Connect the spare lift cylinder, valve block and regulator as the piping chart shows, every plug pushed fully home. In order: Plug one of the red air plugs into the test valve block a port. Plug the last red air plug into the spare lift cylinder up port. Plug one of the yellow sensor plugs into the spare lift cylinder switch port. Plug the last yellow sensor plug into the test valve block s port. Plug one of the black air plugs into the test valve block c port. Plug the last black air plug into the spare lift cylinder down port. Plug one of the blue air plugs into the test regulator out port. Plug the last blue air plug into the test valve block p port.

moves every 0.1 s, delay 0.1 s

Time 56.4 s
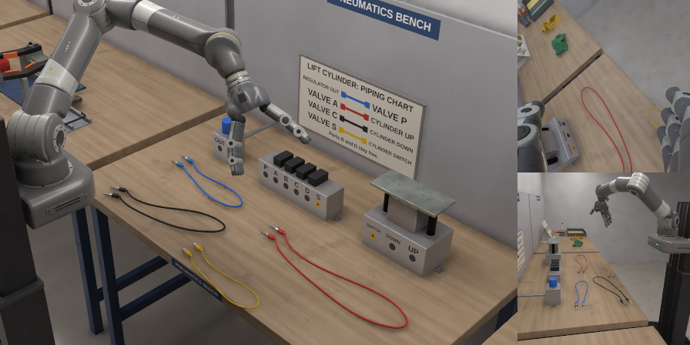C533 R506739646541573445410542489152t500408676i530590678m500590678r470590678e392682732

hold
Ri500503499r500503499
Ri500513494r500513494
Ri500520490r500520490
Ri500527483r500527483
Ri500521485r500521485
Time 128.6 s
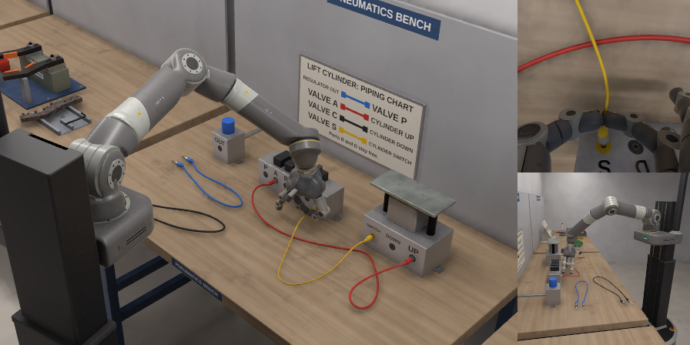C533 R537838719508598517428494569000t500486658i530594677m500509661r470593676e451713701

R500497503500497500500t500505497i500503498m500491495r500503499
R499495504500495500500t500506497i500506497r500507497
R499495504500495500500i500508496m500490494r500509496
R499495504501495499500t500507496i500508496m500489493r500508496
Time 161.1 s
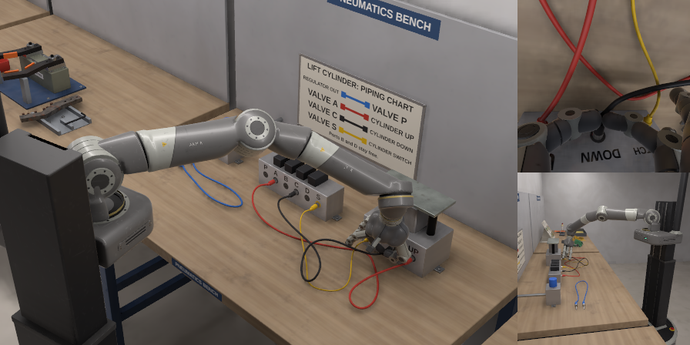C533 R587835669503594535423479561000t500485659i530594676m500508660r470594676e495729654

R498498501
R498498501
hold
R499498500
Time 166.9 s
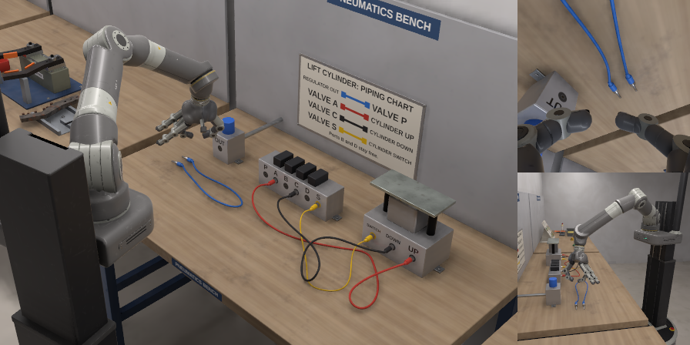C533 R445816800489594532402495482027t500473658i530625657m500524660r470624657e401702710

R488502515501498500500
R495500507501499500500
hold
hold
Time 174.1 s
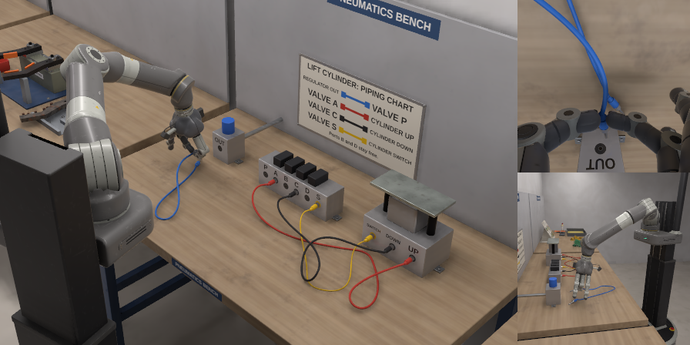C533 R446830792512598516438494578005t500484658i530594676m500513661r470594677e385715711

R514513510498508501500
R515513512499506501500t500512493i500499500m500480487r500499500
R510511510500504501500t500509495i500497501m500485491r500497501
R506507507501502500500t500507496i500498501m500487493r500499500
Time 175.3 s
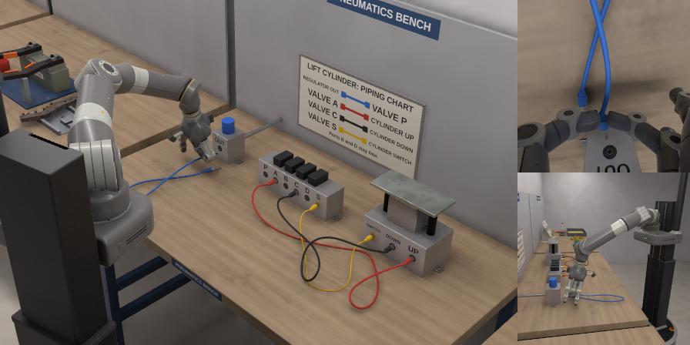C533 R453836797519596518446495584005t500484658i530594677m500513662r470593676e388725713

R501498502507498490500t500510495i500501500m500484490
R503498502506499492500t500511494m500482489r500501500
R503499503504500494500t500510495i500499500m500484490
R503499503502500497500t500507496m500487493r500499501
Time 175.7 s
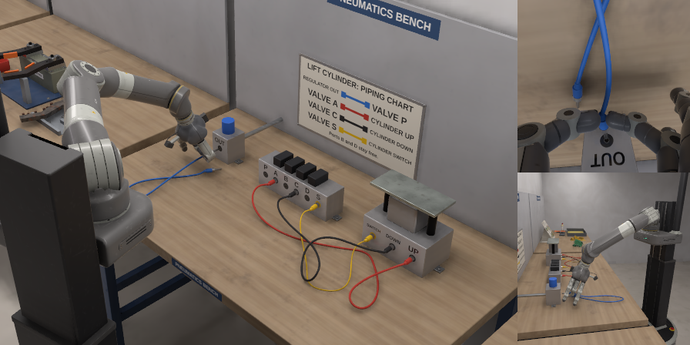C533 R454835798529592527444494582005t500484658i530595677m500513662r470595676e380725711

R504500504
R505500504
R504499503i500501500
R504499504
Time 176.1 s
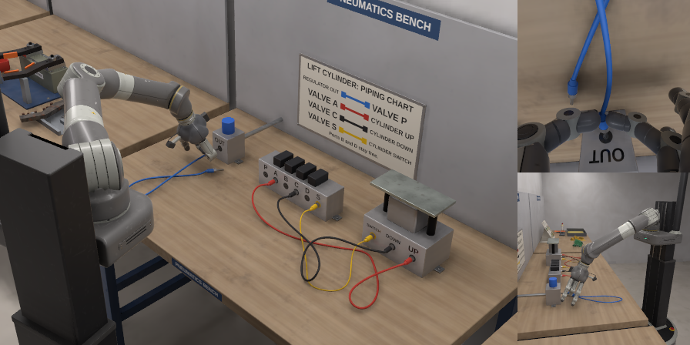C533 R456835800531591527444494582005t500484659i530594677m500513662r470594677e381727711

R505499505
R506499505
R506499505t500508495m500486491r500501499
R508498506t500510495m500483490
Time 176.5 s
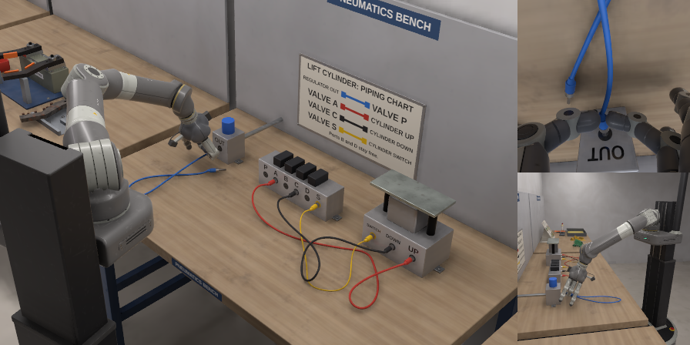C533 R457835802530591527443494582005t500484658i530594677m500513662r470594677e383728712

R509498506t500511493m500481488
R508498507t500513493m500479487
R509498508t500514492m500477485
R511498509t500515490m500476483
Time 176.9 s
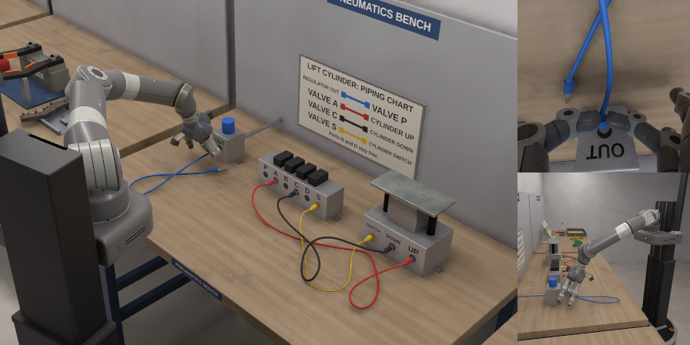C533 R458835803530591527443495582005t500483659i530594677m500512662r470594676e385729712

R512498509
R511498508
hold
R505497503
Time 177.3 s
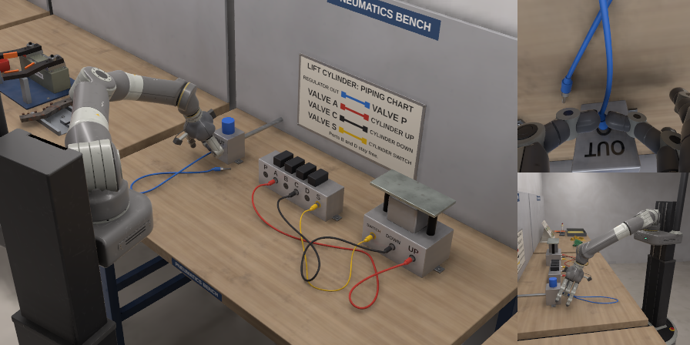C533 R460835805530591527443495582005t500483658i530594677m500512661r470594676e388731713

R501498500
R499498499
R497498498
hold
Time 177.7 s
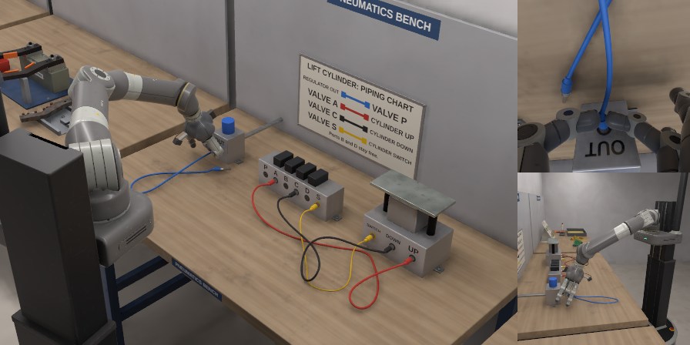C533 R460835805531591528444494582005t500483659i530594677m500512662r470594676e386730713

hold
Rt500515491
R498499499t500510493i500508496m500483488r500508496
R499499499t500500498i500517491m500497495r500517491
Rt500493500i500528482m500508498r500523487
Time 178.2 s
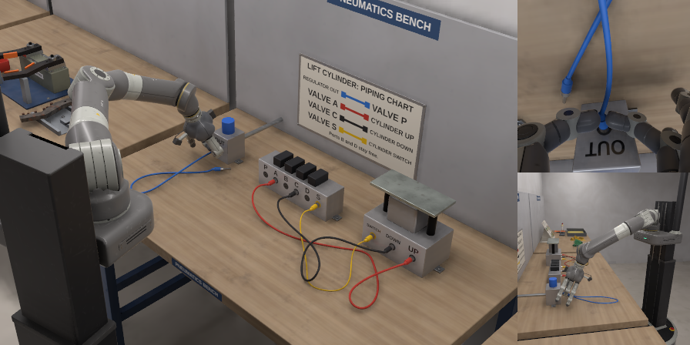C533 R460835805531591527444494582006t500483658i530602673m500512661r470602672e387730713

Rt500492501m500510499r500517489
Rt500493500m500510501r500513490
Rt500497499i500505496m500504500r500505496
Rt500499499m500501500r500508493
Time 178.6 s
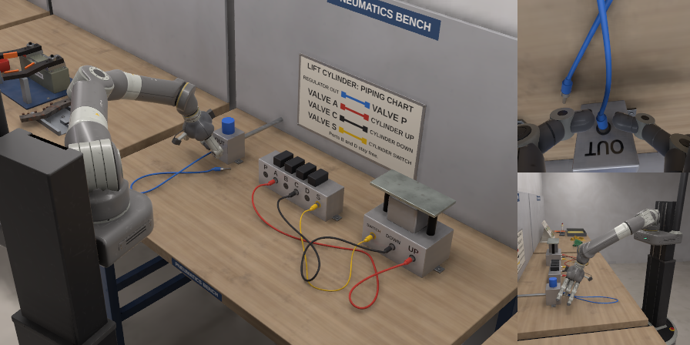C533 R460835804531591528444494582022t500476658i530624658m500522660r470621660e386730713

R500499499r500504496
R499496498r500502498
R496493497i500502498
R492487493
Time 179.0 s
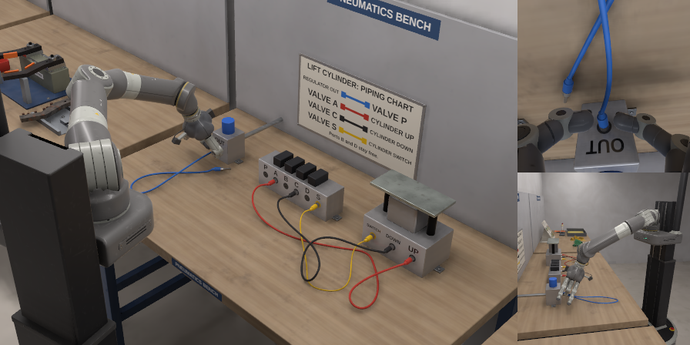C533 R459834804531591528444494582023t500476658i530623659m500522660r470624657e386729712

R488480488
R489478484499500501500
R493480481498499501500
R503487481497499502500
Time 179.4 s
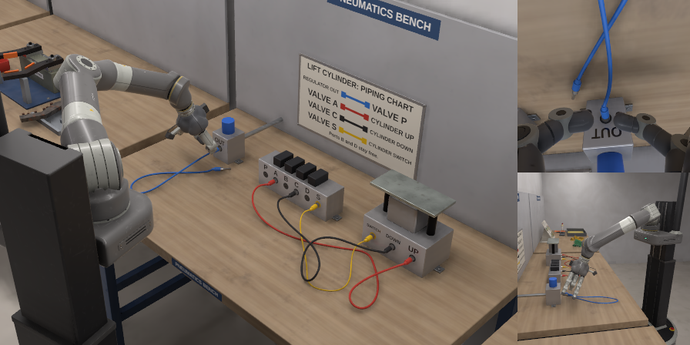C533 R455825797530592527443494582023t500476658i530623659m500522660r470625657e378718709

R512493483497499503500
R516498488497499503500
R513500492497499503500
R507500497
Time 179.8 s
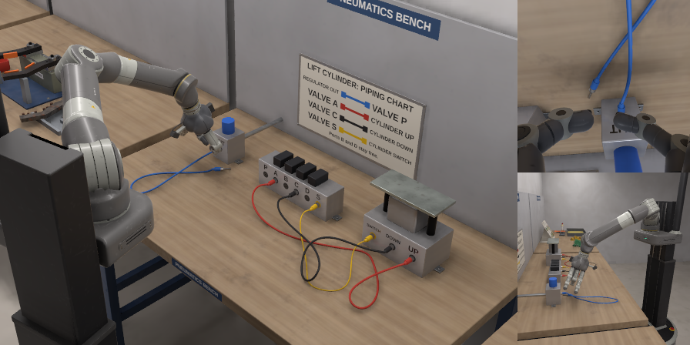C533 R459823792526593525442495581023t500476658i530623659m500522660r470625657e381714710

hold
hold
hold
R503506498
R505512496
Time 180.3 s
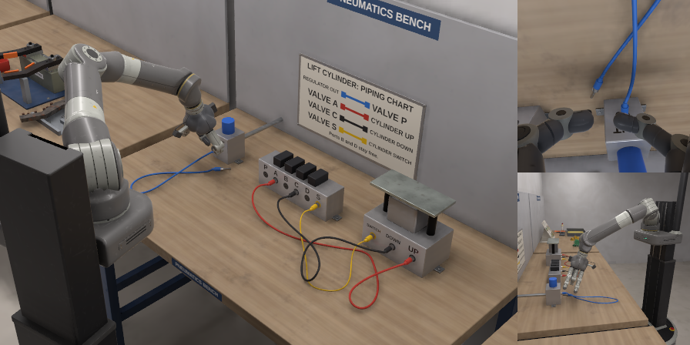C533 R460823791525594524441495581023t500476658i530623659m500522660r470625657e384714710

R507520495
R507525495501500499500
R505526497
R501523500
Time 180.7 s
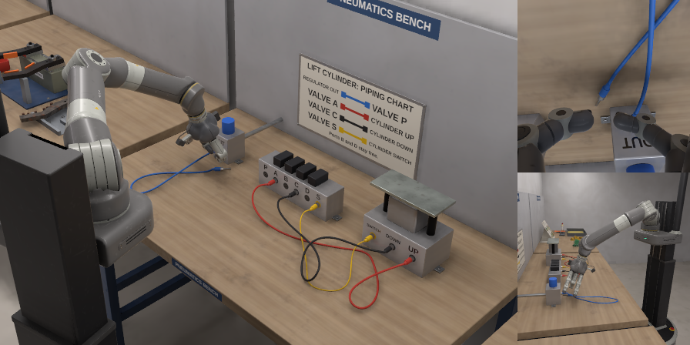C533 R463831790525594524442495581023t500476658i530623659m500522660r470625657e385718711

R498519503
R495516505
R495515504
R496514503
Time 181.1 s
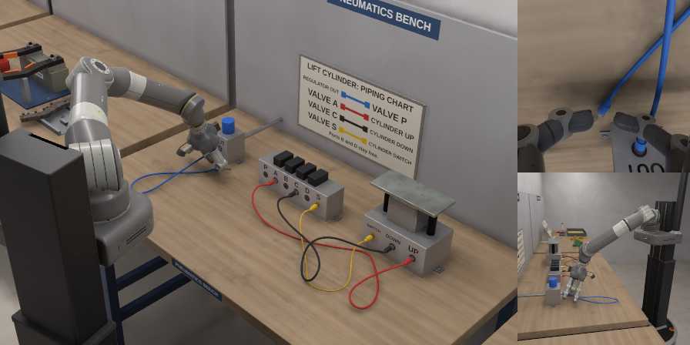C533 R462841791526594524442495581022t500476658i530623659m500521660r470625657e387725712

R497512502
R497510501m500502501
R498507500499499500500
Rm500504502
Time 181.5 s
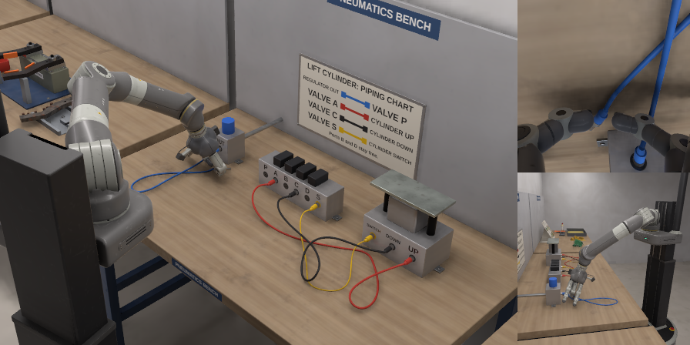C533 R462844792525593525442494581021t500476658i530623659m500520659r470625657e387727713

hold
Rm500504502
Rt500504500i500502498m500498501
R497503500t500505500m500496501
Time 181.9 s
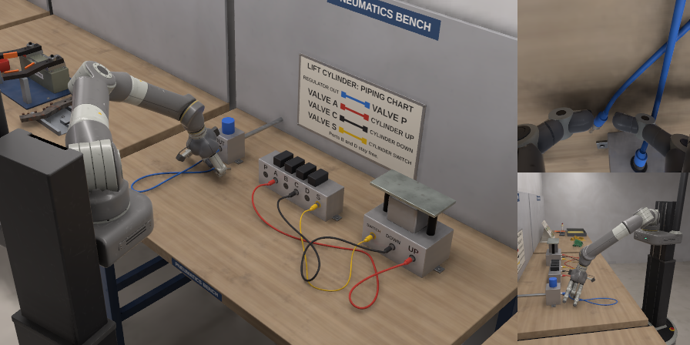C533 R462844791525593526441493581021t500476658i530623659m500521659r470625657e388727713

Rt500505500
R498503500t500504500m500496500
Rt500503500m500496500
R499503500t500503500m500496501
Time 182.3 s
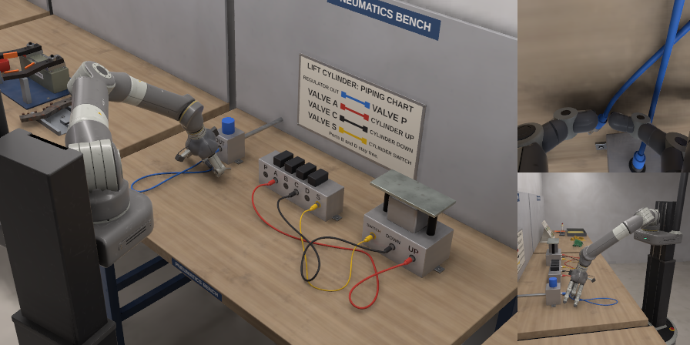C533 R461845791525594525441494581009t500481658i530622660m500514659r470625657e387727713

Rt500504500m500496501
Rt500501499m500499499
Rt500505497i500500499m500493496r500495504
Rt500508495i500496503m500487493r500493506
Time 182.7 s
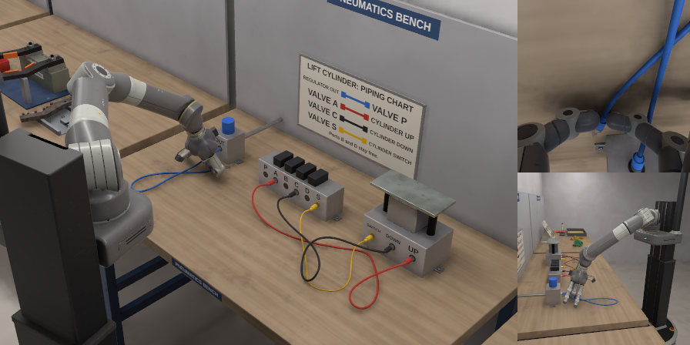C533 R461845791525594525441494581005t500483658i530621660m500512659r470624658e387727713

Rt500509495i500493505m500486493r500493506
Ri500494505r500492506
Ri500495503r500492506
Rt500510494i500496503r500492506
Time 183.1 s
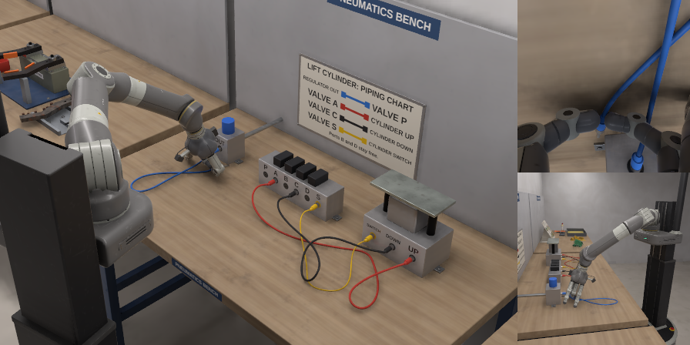C533 R460845792525594525441494581004t500483659i530614666m500511659r470615665e387727713

Ri500495504r500492505
Ri500492505r500492505
Ri500495504r500493504
Rt500512493i500495503m500484491r500493504
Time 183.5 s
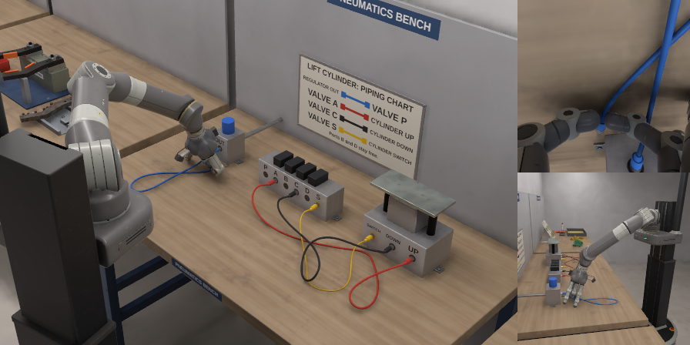C533 R460845792524594526441493581004t500483659i530612667m500511659r470604672e387727713

R502499499t500515491i500493504m500480488
R502494498m500479488r500496502
R504486495498500499500t500516490i500492505m500479487r500497501
R506478490i500492505m500479488
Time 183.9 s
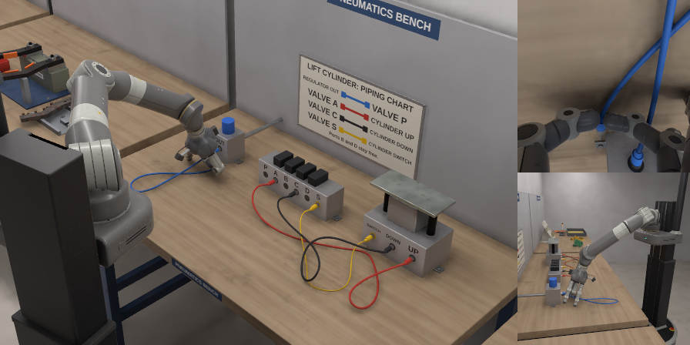C533 R461843791525594525441494581003t500483660i530607670m500509658r470599675e387726713

R510470481497499500500t500518488i500493504r500497501
R514468473496499500500t500514491i500496502m500485493r500497501
R518473468495499501500t500514491m500485492
R512486478496499501500t500515491i500498501m500484492
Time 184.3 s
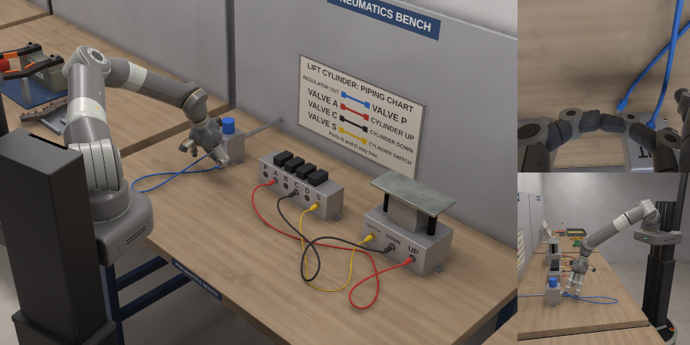C533 R467829780524595521440498580000t500486658i530599675m500504656r470595676e386712710

R505496492m500484491
Rt500515490i500498501
R500500500500500500500
R500499502501499500500t500510492i500503498m500489494r500504498
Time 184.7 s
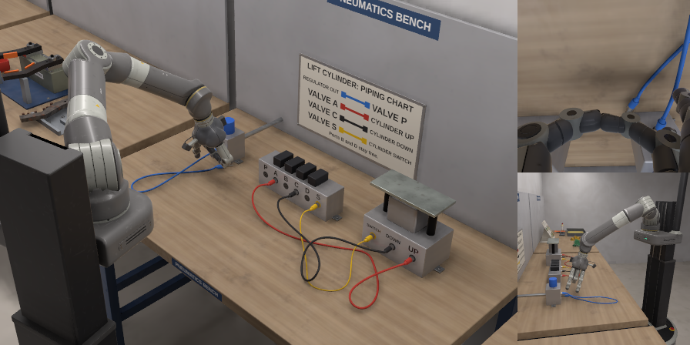C533 R468828778523595520439498579000t500487659i530598676m500504656r470595676e387711710

R499499506501497501500t500498498i500514492m500504500r500515492
R497499512502494501500t500488499i500516490m500518503r500522487
R497499516503491501500t500485500i500516489m500522504r500520487
R496499518504490501500t500488501i500514489m500517504r500514489
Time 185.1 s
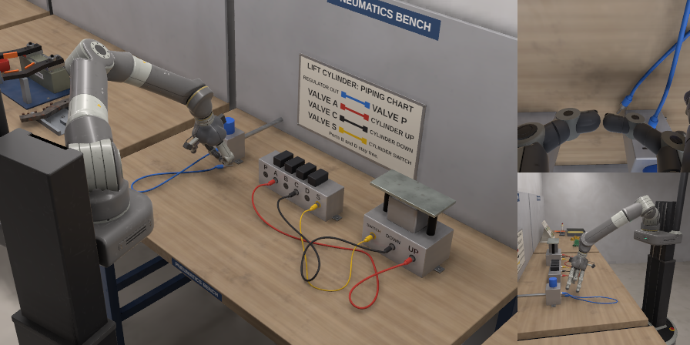C533 R467828782521595523434496575009t500481658i530611668m500514658r470612667e388710710

R497499518504491501500t500494500i500512491m500507502r500510492
R497501516503492502500
R497503515503492502500
R499510511503494501500t500501500
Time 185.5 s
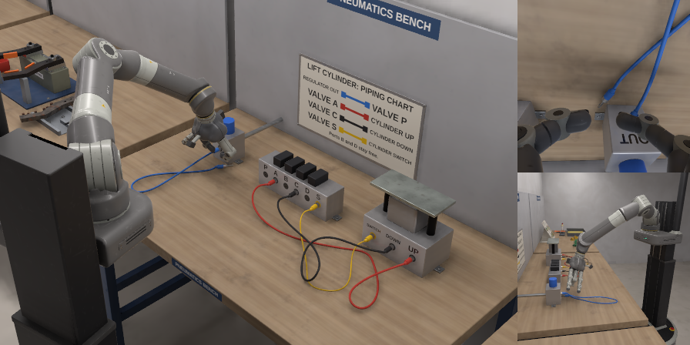C533 R465828790515594531424491564029t500472658i530625657m500525660r470625657e395710711

R499518507t500501500m500499500
R499522505
R498521506t500501500
R497518506
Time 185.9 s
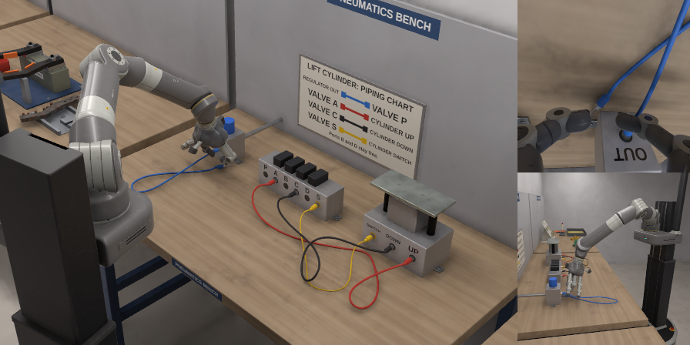C533 R465837793514593533422490562028t500473658i530625657m500524660r470625657e397717713

R497515506
R497514505
R498516502
R498515501
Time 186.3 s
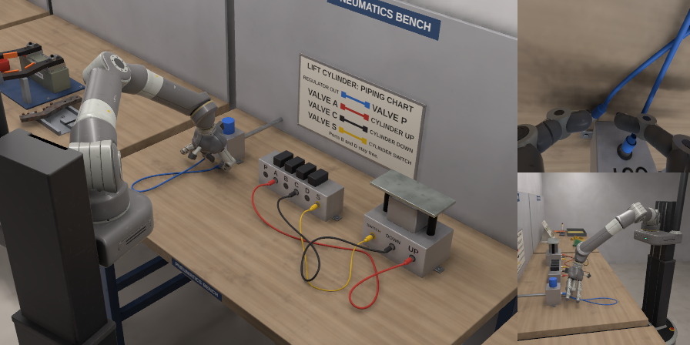C533 R464842795514593534422489562025t500474658i530625657m500522659r470625657e398721714

R498514500
R498513499m500503503
Rm500504503
R498512498m500505504
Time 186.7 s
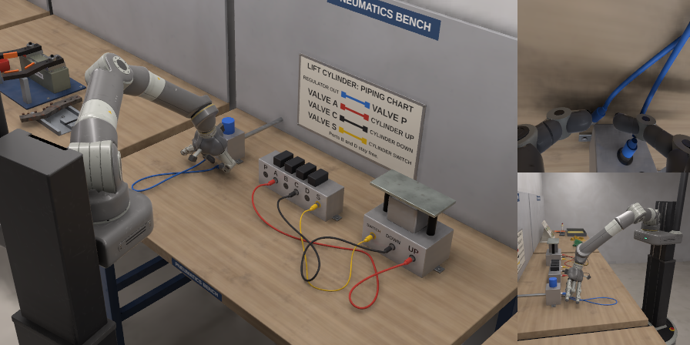C533 R464843796513593536423487562024t500474658i530625657m500521658r470625657e400721714

Rm500505505
Rm500505505
R498508499m500505505
R498503499m500505505
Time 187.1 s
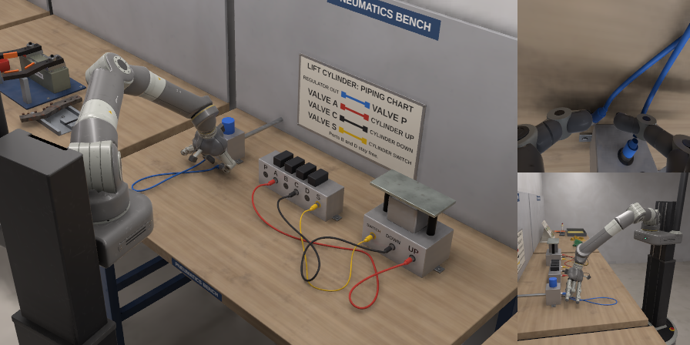C533 R464843796512593536423486562025t500474658i530625657m500522659r470625657e400721714

R497497499497499498500m500505505
R497491500497498498500m500505504
R497488500497494498500
R497488500498489499500m500505502
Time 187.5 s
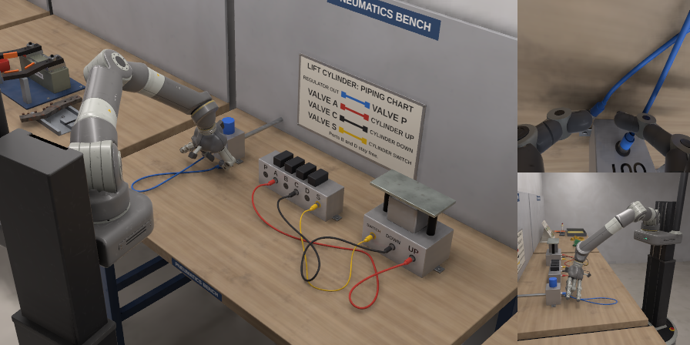C533 R464839795512593534420489559026t500474658i530625657m500524662r470625657e399718713

R498489500499485499500m500505501
R499491499500483499500m500500498
R499493499500485500500m500497497
R499494500500489500500
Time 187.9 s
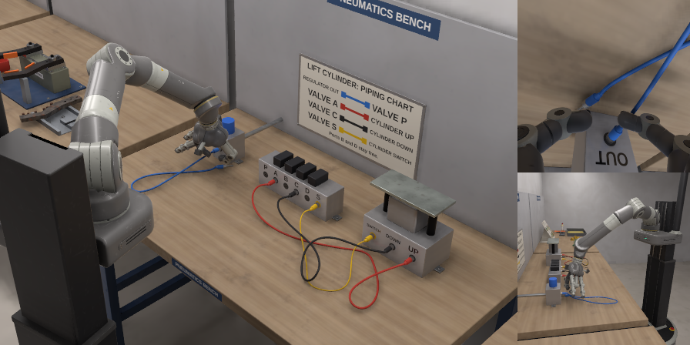C533 R462835795505593536409490540029t500474658i530625657m500527662r470625657e401714713

R499497500500494500500
hold
hold
R501505499499497501500t500499500
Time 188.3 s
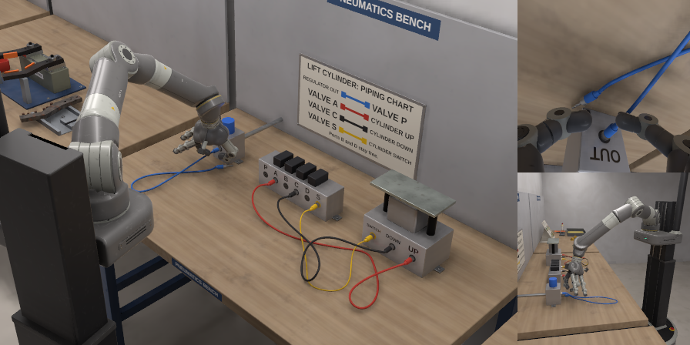C533 R462834795503593536406490533027t500474658i530625657m500525661r470625657e404712712

R502511498499495501500
R503517497500494500500
R502519497500493500500
R501517498500495500500
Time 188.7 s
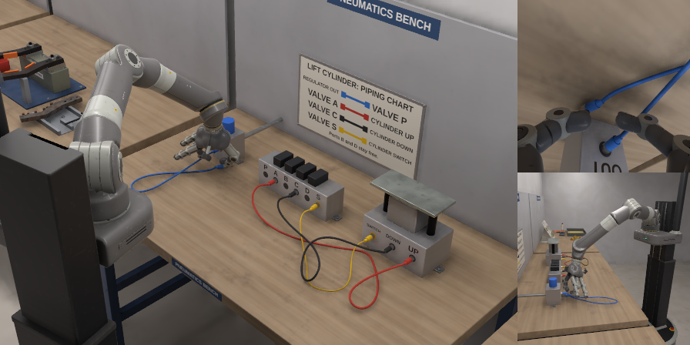C533 R463840794499594535404490524028t500473658i530625657m500525661r470625657e408717713

R500513500
R502509499500501500500
R504505498500502499500
R506503495500502498500
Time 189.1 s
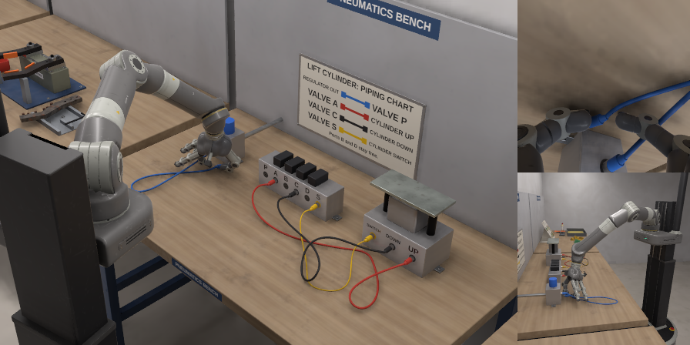C533 R464844794499594535403490524028t500473658i530625657m500525661r470625657e409719714

R506502495500502498500
R506501495499503498500
R507502494499504498500
R507501494500505499500m500500499
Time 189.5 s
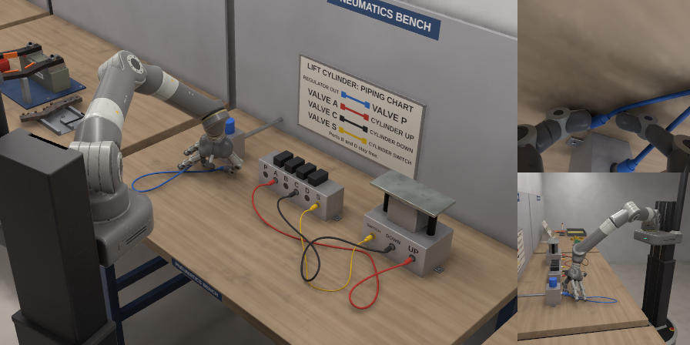C533 R467845791503594534404493529029t500473658i530625657m500525660r470625657e408720714

R507500494500505499500
R506501495500504499500
R504501496m500499500
R502500498499501499500
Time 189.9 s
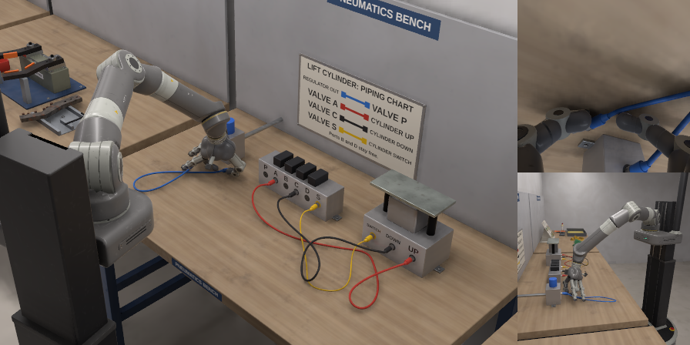C533 R469846789506594534406494534029t500473658i530625657m500525660r470625657e407719714

hold
hold
hold
R501501501501505500500
